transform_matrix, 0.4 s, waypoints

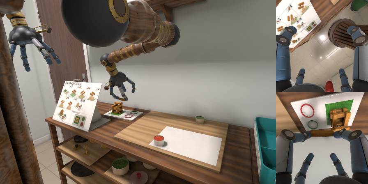R 768 -4 157, 43 -19 -88, 85 41 33, 94, tips 0 -58 179, 60 1 179, 0 56 178, -57 0 179. L 367 282 404, 10 -16 -98, -25 -96 13, 195, tips 0 110 179, 110 0 179, 0 -110 179, -110 0 179. Camera -201 -402 411, 93 29 -23, 28 -96 -6
right matrix: -0.303 0.850 0.430 0.768 0.891 0.413 -0.189 -0.004 -0.338 0.326 -0.883 0.157; gripper: 0.094; thumb: 0.000 -0.058 0.179; index: 0.060 0.001 0.179; middle: 0.000 0.056 0.178; ring: -0.057 0.000 0.179
left matrix: 0.964 -0.247 0.095 0.367 -0.230 -0.960 -0.162 0.282 0.131 0.135 -0.982 0.404; gripper: 0.195; thumb: 0.000 0.110 0.179; index: 0.110 0.000 0.179; middle: 0.000 -0.110 0.179; ring: -0.110 0.000 0.179

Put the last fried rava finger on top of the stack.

right matrix: -0.426 0.780 0.458 0.778 0.840 0.530 -0.120 0.060 -0.336 0.334 -0.881 0.141; gripper: 0.092; thumb: 0.000 -0.055 0.179; index: 0.057 -0.001 0.179; middle: 0.000 0.055 0.178; ring: -0.056 0.000 0.179
left matrix: 0.964 -0.247 0.095 0.367 -0.230 -0.960 -0.162 0.281 0.132 0.134 -0.982 0.404
